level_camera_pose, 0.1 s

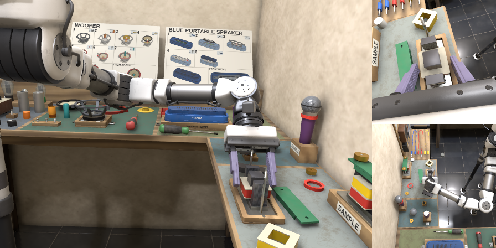R 156 286 563, 2 71 -71, -100 0 -2, 66. Base. Camera 329, 1 29 96, 100 -5 0
R539572391502571429400500498066 B500500500

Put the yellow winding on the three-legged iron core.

R539570391502571429400500497066
